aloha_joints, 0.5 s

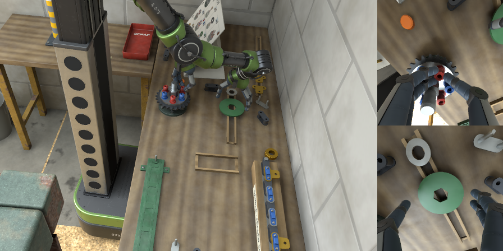R joints -28 26 47 28 -102 45, 471 42 873, -1 0 -100, 95 -32 -1, 117, tips 0 -68 145, 12 66 147, -12 66 147. L joints -51 -29 115 -14 -48 -157, 259 34 918, 0 -1 -100, 83 -56 0, 9, tips 0 14 145, 12 -12 146, -12 -11 146. Torso joints 808. Base. Camera 341 -1113 1894, -2 69 -72, 99 12 8
[-0.890, -0.510, 2.007, -0.252, -0.831, -2.743, 0.07, 0.000, 0.014, 0.145, 0.012, -0.012, 0.146, -0.012, -0.011, 0.146, -0.482, 0.459, 0.822, 0.495, -1.785, 0.786, 0.93, 0.000, -0.068, 0.145, 0.012, 0.066, 0.147, -0.012, 0.066, 0.147, 0.808, 0.000, 0.000, 0.000]

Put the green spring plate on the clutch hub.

[-0.891, -0.510, 2.007, -0.253, -0.831, -2.742, 0.00, 0.000, 0.007, 0.142, 0.012, -0.006, 0.145, -0.012, -0.005, 0.143, -0.485, 0.527, 0.608, 0.476, -1.649, 0.709, 0.93, 0.000, -0.068, 0.145, 0.012, 0.067, 0.147, -0.012, 0.066, 0.146, 0.808, 0.000, 0.000, 0.000]
